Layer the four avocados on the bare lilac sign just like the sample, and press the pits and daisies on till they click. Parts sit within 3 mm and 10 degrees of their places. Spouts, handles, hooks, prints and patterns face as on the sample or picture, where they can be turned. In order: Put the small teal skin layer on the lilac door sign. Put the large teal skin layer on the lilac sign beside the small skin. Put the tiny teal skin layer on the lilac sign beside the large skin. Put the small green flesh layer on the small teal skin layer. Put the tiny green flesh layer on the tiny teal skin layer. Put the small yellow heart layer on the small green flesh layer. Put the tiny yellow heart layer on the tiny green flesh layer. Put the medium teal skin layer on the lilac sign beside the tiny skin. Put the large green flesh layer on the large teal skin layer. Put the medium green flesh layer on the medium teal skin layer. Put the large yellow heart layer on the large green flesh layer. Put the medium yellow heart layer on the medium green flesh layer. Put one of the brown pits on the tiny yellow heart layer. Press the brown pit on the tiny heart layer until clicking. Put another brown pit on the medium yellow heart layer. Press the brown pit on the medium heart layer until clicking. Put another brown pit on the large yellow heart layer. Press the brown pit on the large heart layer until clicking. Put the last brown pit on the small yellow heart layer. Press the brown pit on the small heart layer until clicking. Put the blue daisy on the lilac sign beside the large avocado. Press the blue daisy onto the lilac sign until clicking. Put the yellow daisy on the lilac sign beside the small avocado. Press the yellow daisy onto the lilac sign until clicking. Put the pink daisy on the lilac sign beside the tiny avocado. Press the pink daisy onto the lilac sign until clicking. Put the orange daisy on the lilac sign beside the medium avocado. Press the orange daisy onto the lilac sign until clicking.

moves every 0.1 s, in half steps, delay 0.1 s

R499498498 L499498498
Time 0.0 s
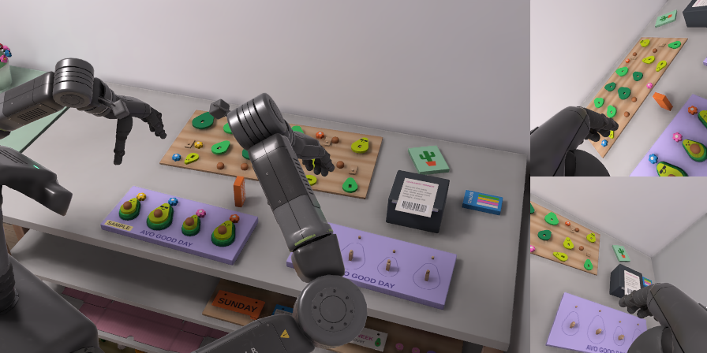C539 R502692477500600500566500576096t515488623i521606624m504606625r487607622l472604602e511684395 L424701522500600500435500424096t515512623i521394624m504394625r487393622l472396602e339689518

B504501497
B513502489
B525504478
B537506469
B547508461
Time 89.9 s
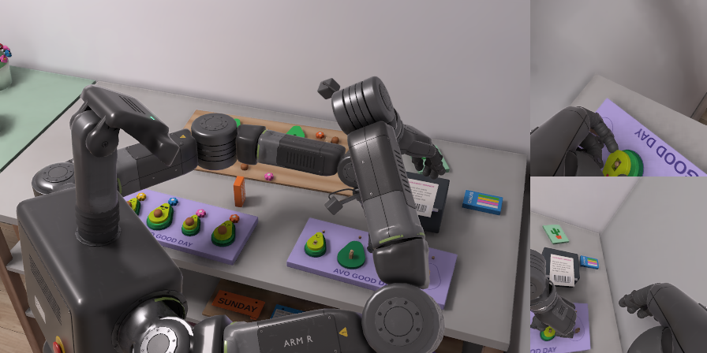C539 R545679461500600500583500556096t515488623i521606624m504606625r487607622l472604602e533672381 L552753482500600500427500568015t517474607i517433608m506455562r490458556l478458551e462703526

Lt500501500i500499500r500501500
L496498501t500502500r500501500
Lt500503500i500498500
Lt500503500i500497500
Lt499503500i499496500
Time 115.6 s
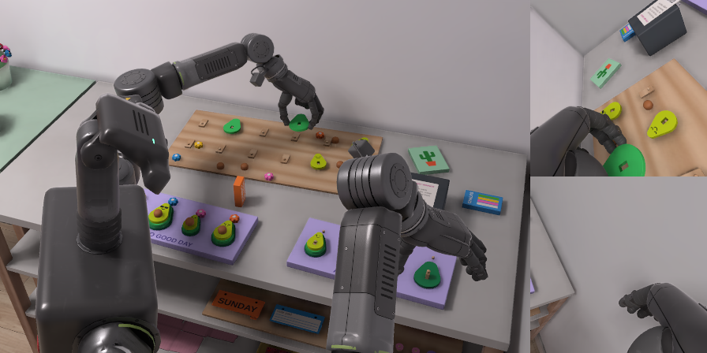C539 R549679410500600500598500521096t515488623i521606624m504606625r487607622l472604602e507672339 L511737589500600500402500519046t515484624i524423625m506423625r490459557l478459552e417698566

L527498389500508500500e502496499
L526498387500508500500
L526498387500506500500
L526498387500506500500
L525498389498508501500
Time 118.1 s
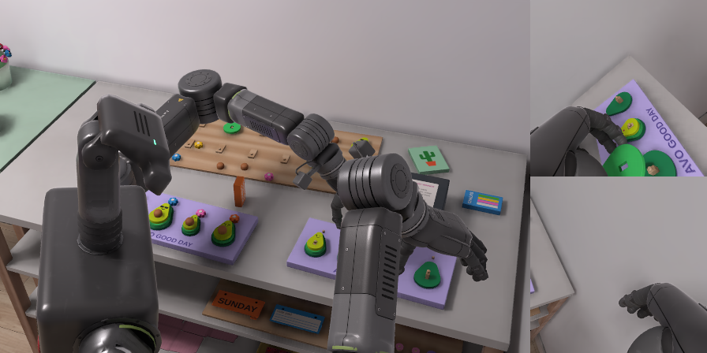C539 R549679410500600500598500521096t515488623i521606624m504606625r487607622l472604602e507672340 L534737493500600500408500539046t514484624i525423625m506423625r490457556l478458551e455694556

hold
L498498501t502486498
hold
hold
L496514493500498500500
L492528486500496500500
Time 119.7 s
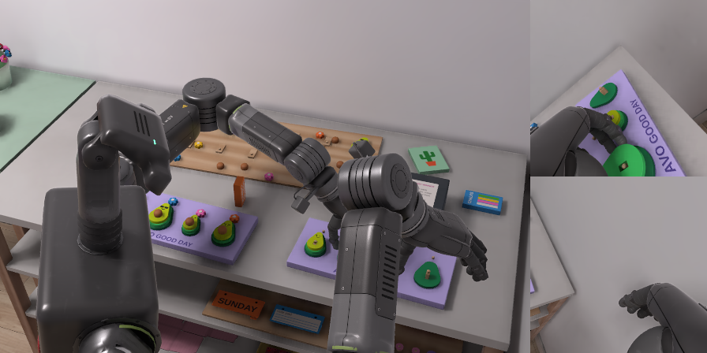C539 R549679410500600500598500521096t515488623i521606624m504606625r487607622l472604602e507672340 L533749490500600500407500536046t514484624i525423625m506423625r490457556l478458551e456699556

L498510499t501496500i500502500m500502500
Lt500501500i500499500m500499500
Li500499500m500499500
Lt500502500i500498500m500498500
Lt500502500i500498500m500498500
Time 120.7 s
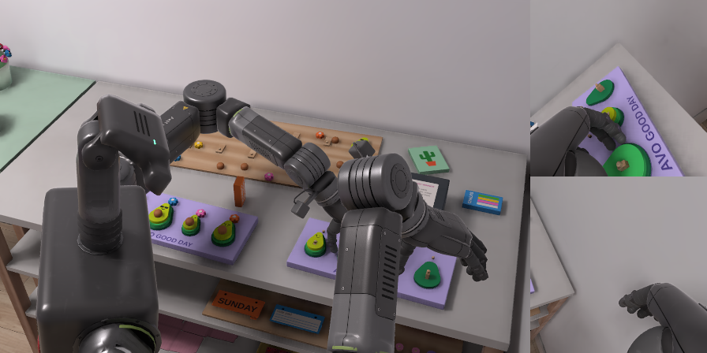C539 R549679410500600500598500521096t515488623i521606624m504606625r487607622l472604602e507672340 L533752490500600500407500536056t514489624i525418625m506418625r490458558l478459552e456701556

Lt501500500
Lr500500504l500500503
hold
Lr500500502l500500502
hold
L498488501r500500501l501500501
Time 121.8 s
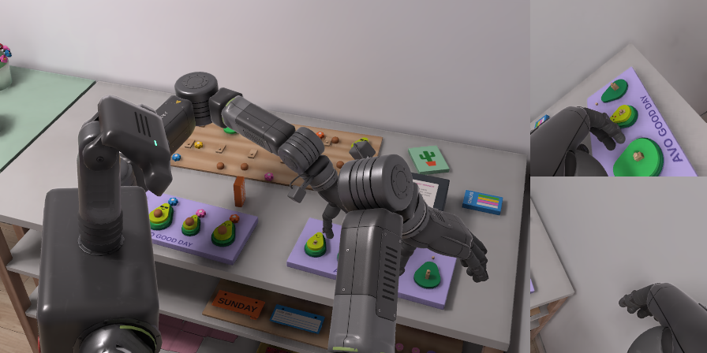C539 R549679410500600500598500520096t515488623i521606624m504606625r487607622l472604602e508672340 L530742495500600500404500529056t515489624i524418625m506417625r490460566l479461559e452697558

L445486601500462500500t500506500
L442496604500462500500
L442500604501462502500
L443498601501462502500
L444496603502462499500
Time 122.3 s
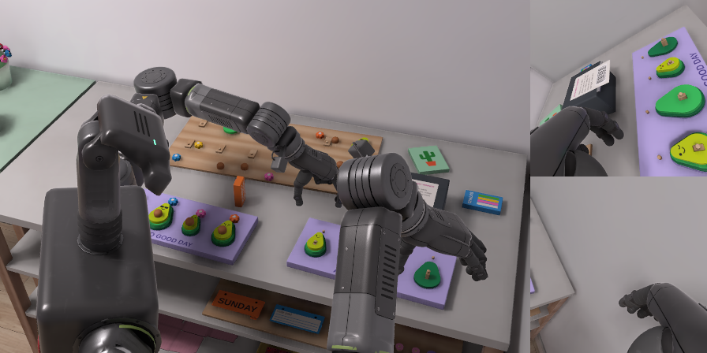C539 R549679410500600500598500521096t515488623i521606624m504606625r487607622l472604602e508672340 L516740521500600499400500497069t515495624i524411625m506411625r490460566l479461559e429697565

L443498601502462499500
L443498601501462502500
L443498601501462502500
L444498603500462500500
L443498601502462499500
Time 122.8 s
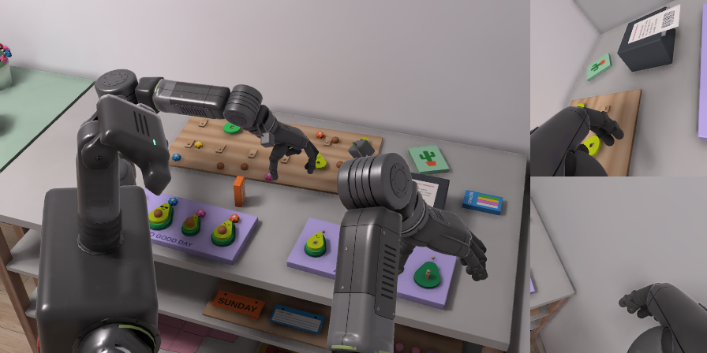C539 R549679410500600500598500521096t515488623i521606624m504606625r487607622l472604602e508672340 L503740548500600500407500465069t515495624i524411625m506411625r490460566l479461559e407698566

L445496601502462499500
L445496601501462502500
Re502500499 L443498601501462502500e455508488
L443498601502462499500
L443496601502462499500
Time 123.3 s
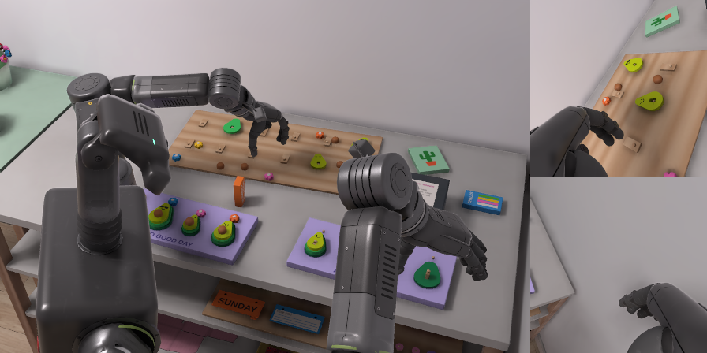C539 R549679410500600500598500520096t515488623i521606624m504606625r487607622l472604602e508672340 L489740574500600500423499436069t515495624i524411625m506411625r490460566l479461559e392698563

L443496601500462500500
L443496601500462500500
L443496601502462499500
L446500596502464501500e493502498
L449502591502464501500e502506501
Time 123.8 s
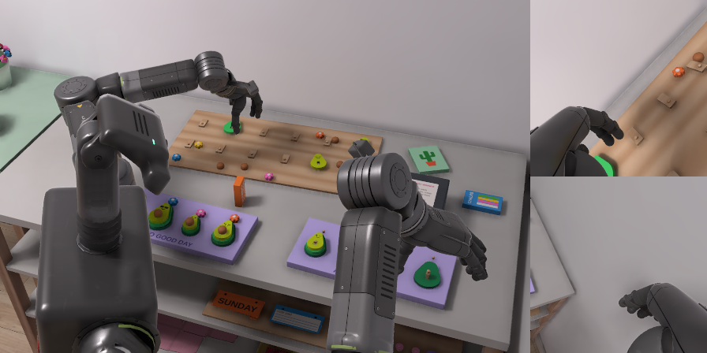C539 R549679410500600500598500521096t515488623i521606624m504606625r487607622l472604602e508672340 L475740600500600500449500414069t515495624i524411625m506411625r490460566l479461559e385699561

L456512581500468500500
L465524562500476500500
L478530539502486499500
L488526518502492501500
L493518506
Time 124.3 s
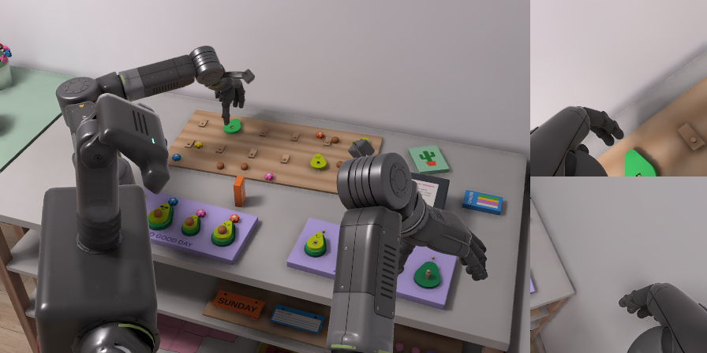C539 R549679410500600500598500521096t515488623i521606624m504606625r487607622l472604602e508672340 L466745617500600500468500405069t515495624i524411625m506411625r490460566l479461559e386699561

L498508499
hold
hold
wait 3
L501496496
hold
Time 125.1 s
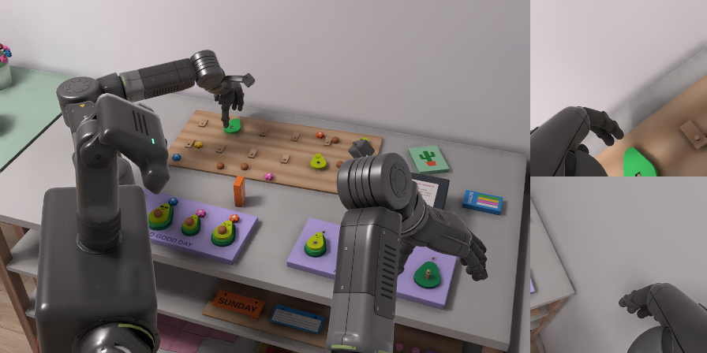C539 R549679410500600500598500520096t515488623i521606624m504606625r487607622l472604602e508672340 L466748618499600500469500405069t515495624i524411625m506411625r490460566l479461559e386699561

hold
L499496498
hold
L499496498
L499504498
L499516496
L499524496
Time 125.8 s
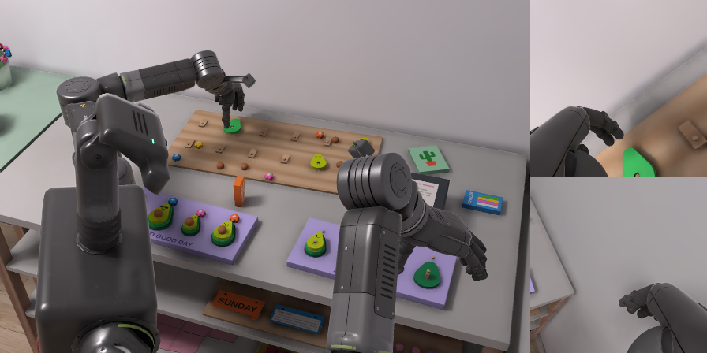C539 R549679410500600500598500521096t515488623i521606624m504606625r487607622l472604602e508672340 L466748617500600500469500405069t515495624i524411625m506411625r490460566l479461559e386699561

L497524497
L499520498
L498516499
L499510498
hold
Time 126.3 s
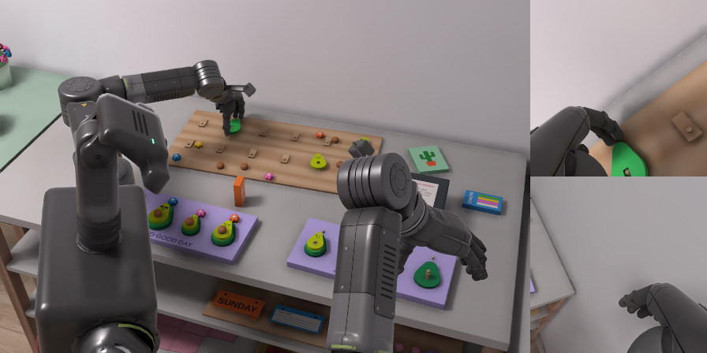C539 R549679410500600500598500521096t515488623i521606624m504606625r487607622l472604602e508672340 L466754617499600500469500405069t515495624i524411625m506411625r490460566l479461559e386699561

L499500498
hold
Lt500495500i500505500m500505500
hold
Lt500495500i500505500m500505500
Lt500495500i500505500m500505500
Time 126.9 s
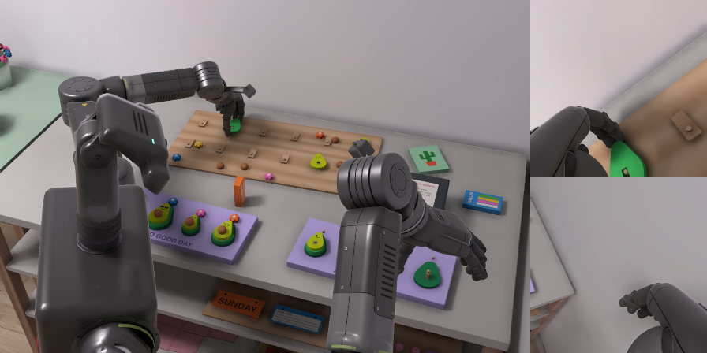C539 R549679410500600500598500521096t515488623i521606624m504606625r487607622l472604602e508672340 L466755617499600500469500405061t515492624i524415625m506415625r490460566l479461559e386699561

Lt500497500i500501500m500501500
Lt500492500i499504500m500503500r500500498l500500499
Lt501486499i499506500m500506499r500500497l500500497
Lt501485499i499507500m500507499
Lt501485499i499508500m500508499r500500497l501500497
Li499509500m500509499r500500497
Ll501499498
Lm500508499r500500497l500500498
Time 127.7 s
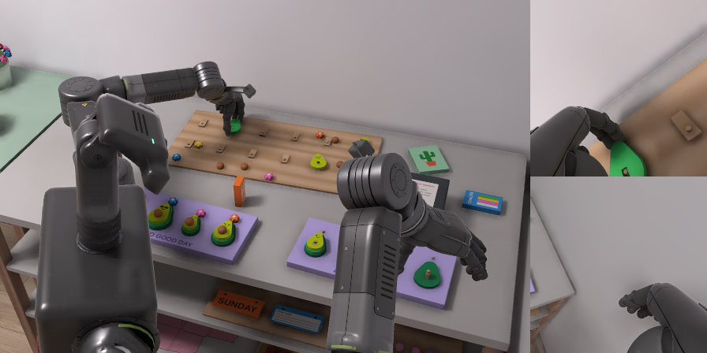C539 R549679410500600500598500520096t515488623i521606624m504606625r487607622l472604602e508672340 L466755617499600500469500405058t515490624i524417626m506416625r490460562l479461556e386699561

hold
L499494498r500499497l500500498
L499478498
L499456496
L502426493t500485499r499499498l500499499
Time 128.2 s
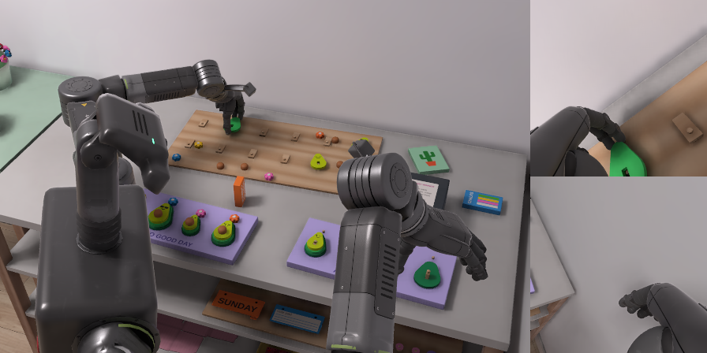C539 R549679410500600500598500521096t515488623i521606624m504606625r487607622l472604602e508672340 L466753617500600500469500405058t515490625i524417626m506417625r491459558l479460553e386699561

L508406485
L527406461
L544424436500502500500i499507499r500498499l500499499
L560454417
L568480408
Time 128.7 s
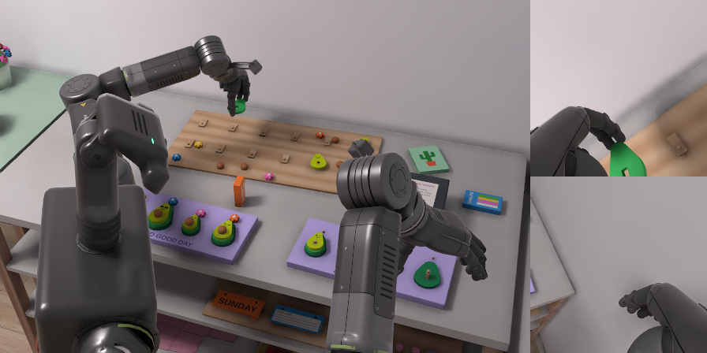C539 R549679410500600500598500520096t515488623i521606624m504606625r487607622l472604602e508672340 L472733608500600500468500405058t515490625i524417626m506417625r490457556l478459551e389698562

L570494403500502500500
L570498403
L568498404
L568498404500502500500
L568498404
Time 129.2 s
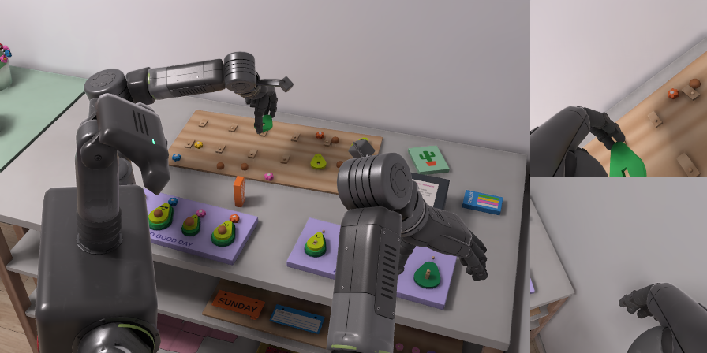C539 R549679410500600500598500520096t515488623i521606624m504606625r487607622l472604602e508672340 L490732584500600500467500405058t515490625i524417625m506417625r490457556l478458551e402697565

L570498401498502501500e587492507
L570496401498502501500e592486501
L568494404500502500500
L568498404500502500500
L570498403
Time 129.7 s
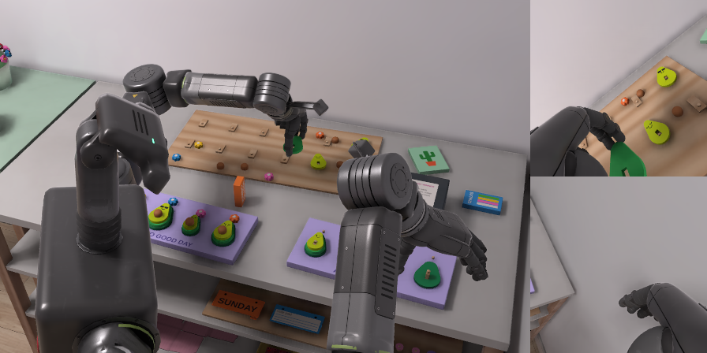C539 R549679410500600500598500520096t515488623i521606624m504606625r487607622l472604602e508672340 L508732560500600500466500406058t515490625i524417625m506417625r490457556l478458551e424695566

L570498403500502500500
L570496401e601488469
L568498402500502500500
L568496402499502498500
L570498401e596474444
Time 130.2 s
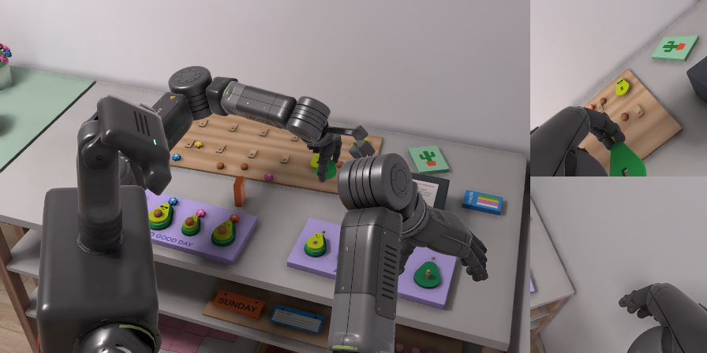C539 R549679410500600500598500520096t515488623i521606624m504606625r487607622l472604602e508672340 L525732536499600500464500407058t515490625i524417625m506417625r490457556l478458551e450693559

L570498403499502498500e592454435
R498498499 L569496406500504500500e584446429
L567496404e580462423
L567496404e580478415
L568498404e576492410
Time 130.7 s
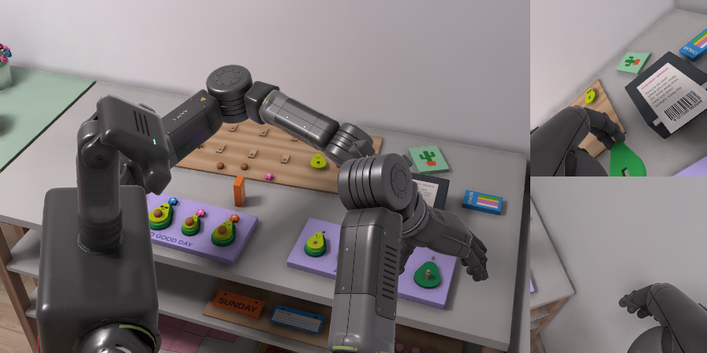C539 R549679410500600500598500520096t515488623i521606624m504606625r487607622l472604602e507672340 L543732511499600500463500407058t515490625i524417625m506417625r490457556l478458551e472684542

L571498405499502498500e571500405
L569498406e564502401
L566498409499502498500
L559502415
L550508428499502498500
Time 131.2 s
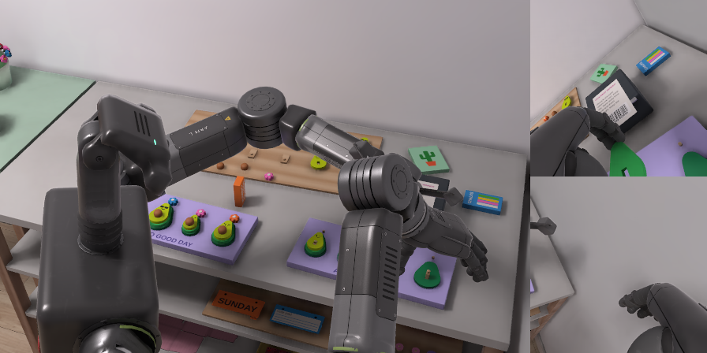C539 R549679410500600500598500520096t515488623i521606624m504606625r487607622l472604602e508672340 L561732487500600500462500408058t515490625i524417625m506417625r490457556l478458551e489684518

L538514444
L524518468
L510518485
L501512498
hold
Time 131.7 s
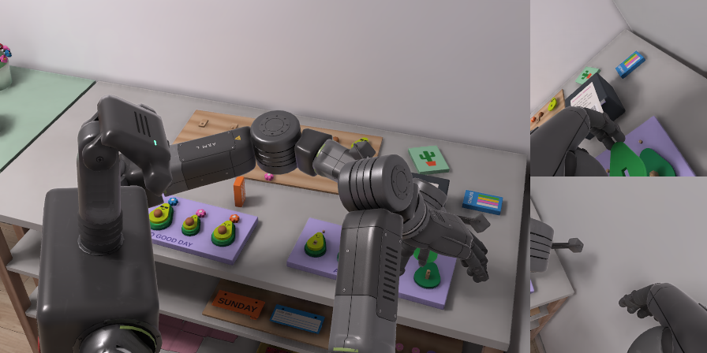C539 R549679410500600500598500520096t515488623i521606624m504606625r487607622l472604602e507672340 L568737477500600500461500408058t515490625i524417625m506417625r490457556l478458551e495687502

hold
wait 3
L497498505
L495498505
hold
hold
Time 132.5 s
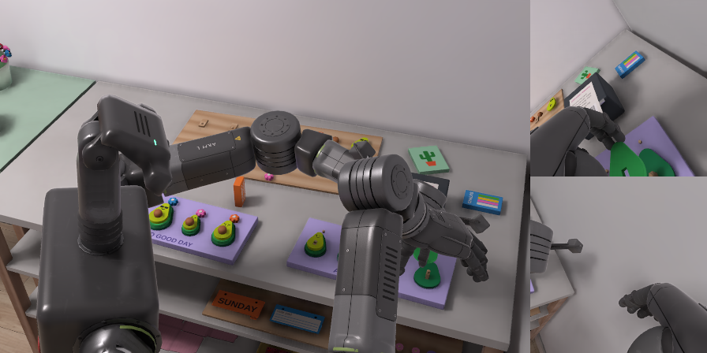C539 R549679410500600500598500521096t515488623i521606624m504606625r487607622l472604602e507672340 L568737477500600500461500408058t515490625i524417625m506417625r490457556l478458551e495688502

hold
L504514499
L511530495
L513538494
L509534495
L504528499e503510489
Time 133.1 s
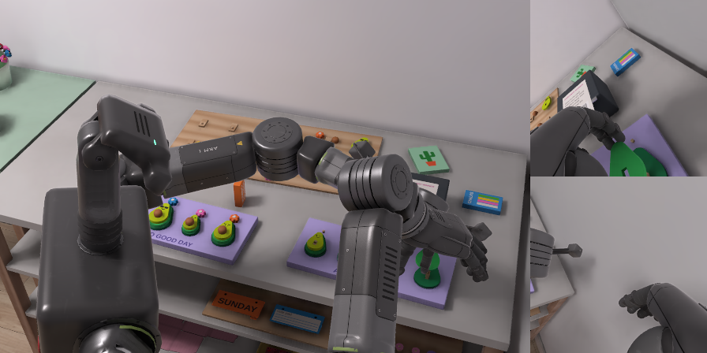C539 R549679410500600500598500521096t515488623i521606624m504606625r487607622l472604602e508672340 L570742476500600500461500408058t515490625i524417625m506417625r490457556l478458551e496691500

L500522500
L499512502
L496510501
L496510501
L496512501
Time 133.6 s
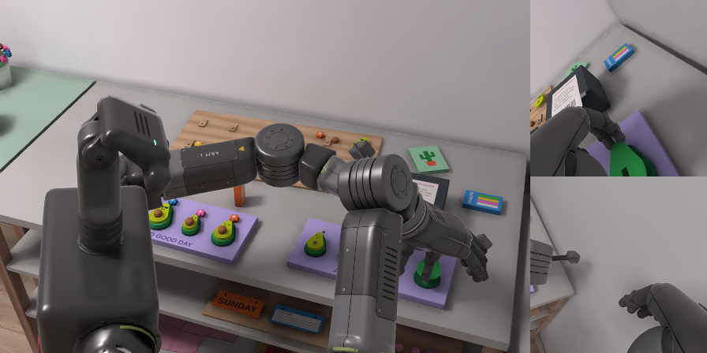C539 R549679410500600500598500520096t515488623i521606624m504606625r487607622l472604602e507672340 L571748476500600500461500408058t515490625i524417625m506417625r490457556l478458551e496693499

L499516502i498508500m501507499
L499516502t501488499i499506500m501505499
L498510501t500496500i500502500m500502500
Lt500501500i501500500m499500500
Lt500501500i500499500m500499500
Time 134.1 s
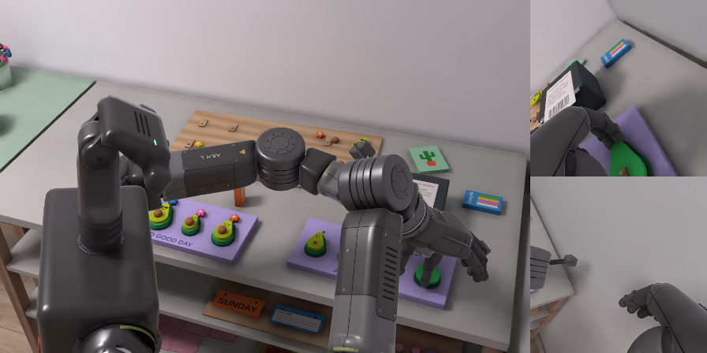C539 R549679410500600500598500521096t515488623i521606624m504606625r487607622l472604602e507672340 L571751476500600500461500408059t515490625i524417626m506416625r490457556l478458551e496695499

Lt500502500i500498500m500498500
Lt500502500i500497500m500497500
L496498501t500503500i500496500m500496500
Lm500497500r500501502l500501501
Lr500502504l500502504
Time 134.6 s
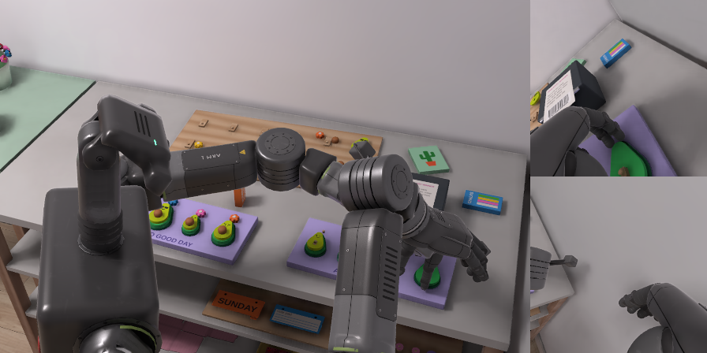C539 R549679410500600500598500521096t515488623i521606624m504606625r487607622l472604602e507672340 L571752476500600500461500408066t515494625i524413626m506413625r490457556l478458551e496695499

Lr500504505l500501503
Lr500501506l501501505
Lm501500500r500500504
Lr500499503l500500503
Lr500500502l500500502
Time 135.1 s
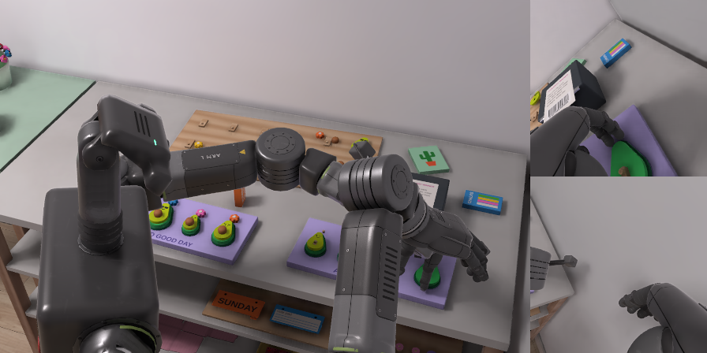C539 R549679410500600500598500521096t515488623i521606624m504606625r487607622l472604602e507672340 L571752476500600500461500408069t515495625i524412626m506411625r490459563l479460556e496695499

L499488502r500500502l500500502
L499470502
L496444507
L493420519l501501501
L489416543500502500500r500501501
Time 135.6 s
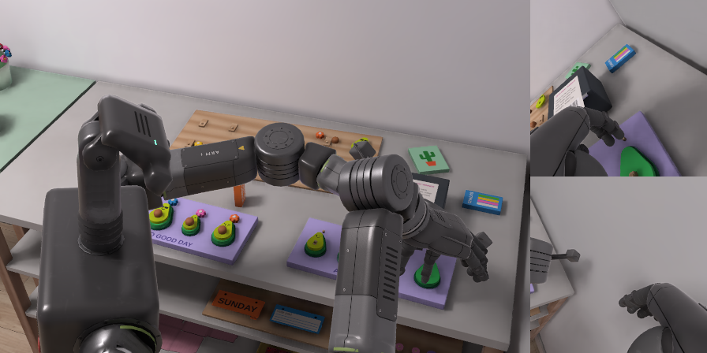C539 R549679410500600500598500521096t515488623i521606624m504606625r487607622l472604602e507672340 L571744477500600500461500408069t515495625i524412626m507411625r490459565l478460559e496693499

L485430573e479460558
L480458597501502502500e470472577
L477480610500502500500e464486587
L476494615500504500500e462498587
L476498615e460500580
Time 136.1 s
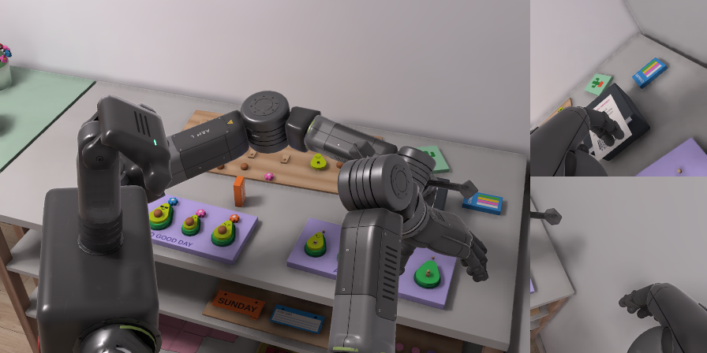C539 R549679410500600500598500521096t515488623i521606624m504606625r487607622l472604602e508672340 L567732497500600500459500409069t515495625i524412626m507411625r490460566l479461560e490684515

L476498615500502500500
L476496615500502500500
L476498613500504500500
L476498613e456502556
L478498614500502500500
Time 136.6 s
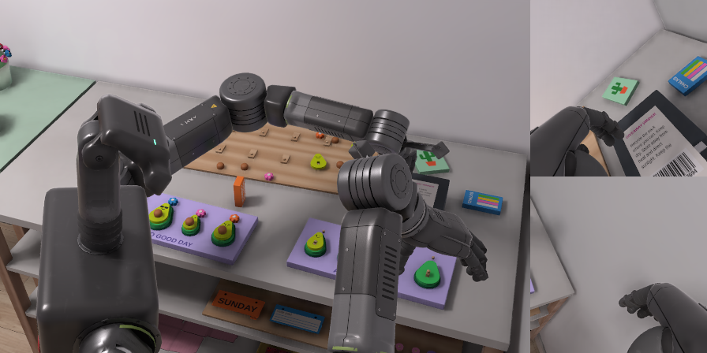C539 R549679410500600500598500521096t515488623i521606624m504606625r487607622l472604602e507672340 L562732526500600500456500410069t515495625i524412626m507411625r490460566l479461560e479685535

L478496612500502500500
L478498612500504500500
L478498612
L476498613500504500500e463504531
L475498611e468502526
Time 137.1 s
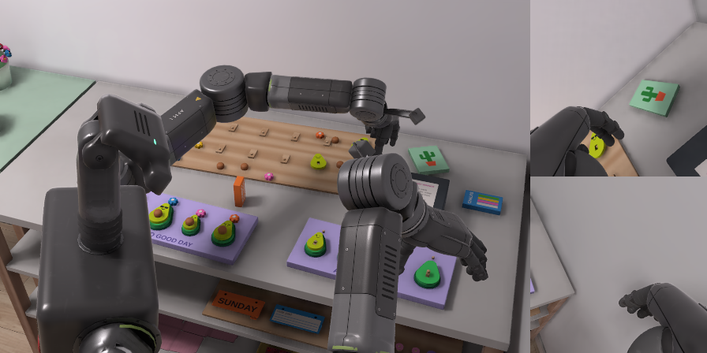C539 R549679410500600500598500521096t515488623i521606624m504606625r487607622l472604602e508672340 L557732555500600500454499411069t515495625i524412626m507411625r490460566l479461560e468687546

L476498613502502499500e472504520
L478500612501502498500e478508517
L480512605
L480534591500502500500
L485548566
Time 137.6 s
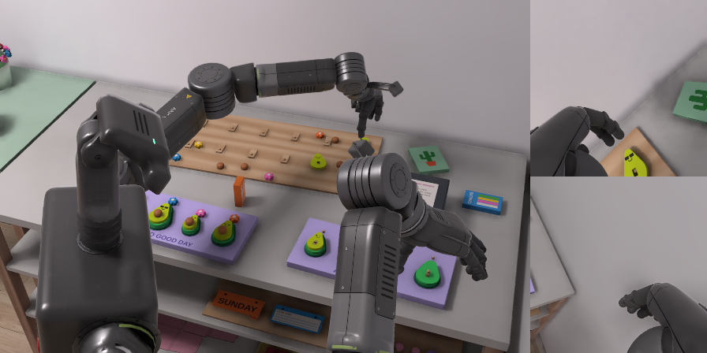C539 R549679410500600500598500521096t515488623i521606624m504606625r487607622l472604602e507672340 L552735583500600499452499412069t515495625i524412626m507411625r490460566l479461560e461688552

L490554538502502499500
L496550516
L497538503
L498520499
hold
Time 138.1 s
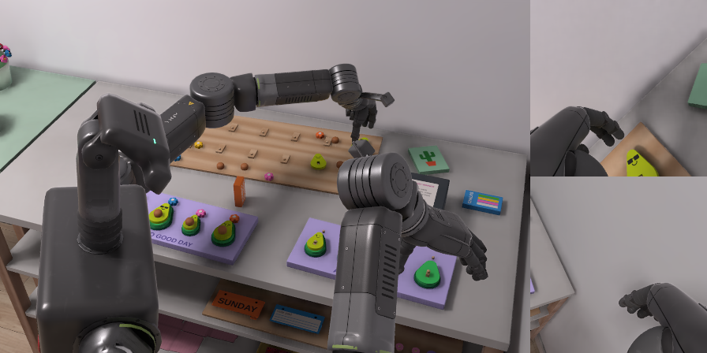C539 R549679410500600500598500521096t515488623i521606624m504606625r487607622l472604602e507672340 L550747591500600500451500413069t515495625i524412626m507411625r490460566l479461560e460695553

hold
hold
L499498498
L499500498
L497510497
L497520497
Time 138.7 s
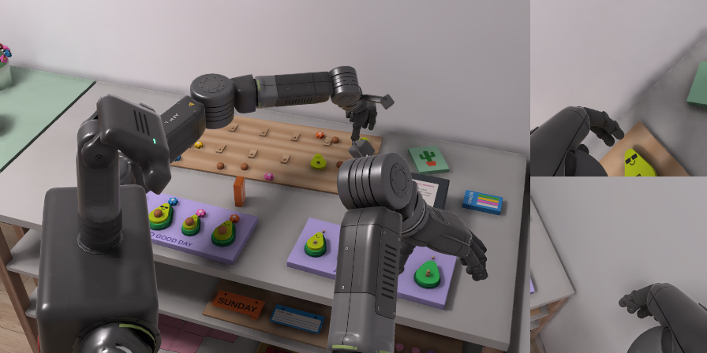C539 R549679410500600500598500521096t515488623i521606624m504606625r487607622l472604602e507672340 L550748591500600500451500413069t515495625i524412626m507411625r490460566l479461560e460696553

L497524497
L499522496
L497518497
L498514499
L498506499
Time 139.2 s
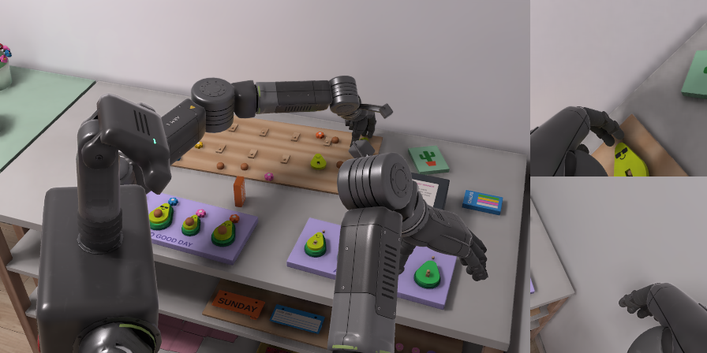C539 R549679410500600500598500521096t515488623i521606624m504606625r487607622l472604602e507672340 L550754591500600500451500413069t515495625i524412626m507411625r490460566l479461560e460698553

L499502498
hold
Lt500498500i499502500m500503500
Lt500496500i499504500m500505500
Lt500496500i500504500m500505500
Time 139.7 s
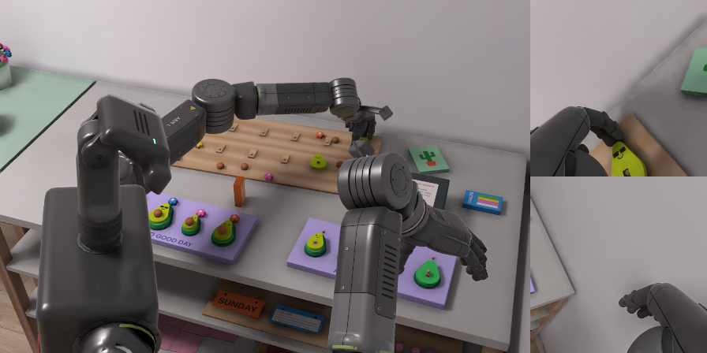C539 R549679410500600500598500521096t515488623i521606624m504606625r487607622l472604602e507672340 L550755591500600500451500413067t515494625i524412626m507413625r490460566l479461560e460699553

Lt500496500i500504500m500505500
Lt500496500i500504500m500505500
Lt500501500i500499500m500505500
Lt500498500i500501500m500501500
Lt500492500i500503500m500502499r500499498l500499499
Lt501485499i499506500m500505499r500500497l500500497
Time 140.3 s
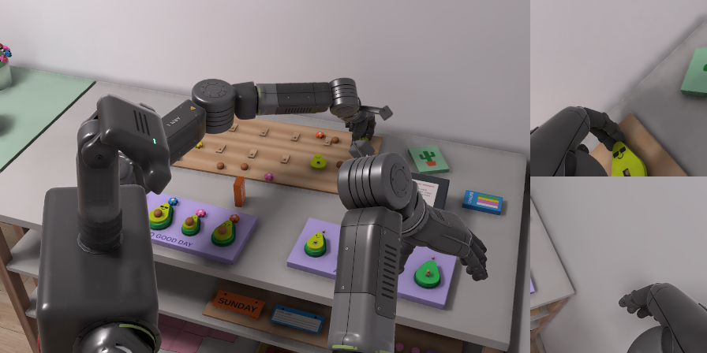C539 R549679410500600500598500521096t515488623i521606624m504606625r487607622l472604602e507672340 L550755591500600500451500413060t515493625i524416626m506419626r490460566l479461560e460699553

Lt501485499i499507500m500507499r500500497
Lt501485499i499508500m500508499r500500497l501500497
Li499509499r500500497l501499497
Lr500500497
Lr500500497l500500498
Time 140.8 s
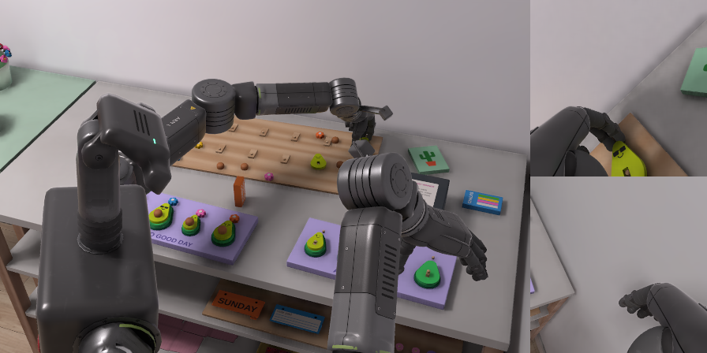C539 R549679410500600500598500521096t515488623i521606624m504606625r487607622l472604602e507672340 L550755591500600500451500413057t515490625i524417626m506419625r490460562l479461556e460699553

Lr500500497l500500498
hold
Lr500499498l500499498
hold
L498496494
Lr499499499l500499499
